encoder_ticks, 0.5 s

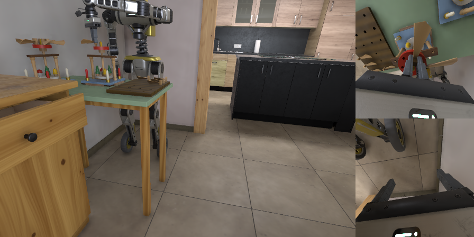R joints -32 16 -30 31 -33 2 -117, -143 -290 469, -7 5 -100, 6 -100 -5, 110. L joints 89 -9 -84 65 -95 97 44, 445 -104 1034, 2 4 -100, -49 -87 -4, 10. Torso joints 465. Base. Camera 1546 650 1032, -91 -19 -36, -22 97 4
1689,2227,1707,2403,1667,2068,721,110,3063,1949,1095,2789,968,3155,2550,10,465,0,0,2048

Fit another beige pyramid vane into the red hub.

1689,2227,1706,2403,1668,2068,722,110,3059,1948,1093,2785,969,3154,2548,21,465,0,0,2048
